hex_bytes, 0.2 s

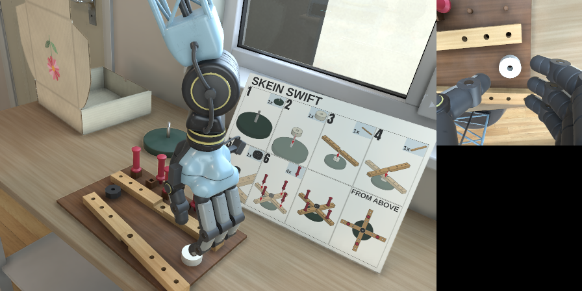R 10 471 512, -1 100 0, 69 0 -72, 49, tips 0 -37 176, 30 35 178, 0 35 178, -30 35 178. Camera 560, 6 50 86, 99 -11 0

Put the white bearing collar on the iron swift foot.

804802914800800800AC3800800800800800800800800800800800800
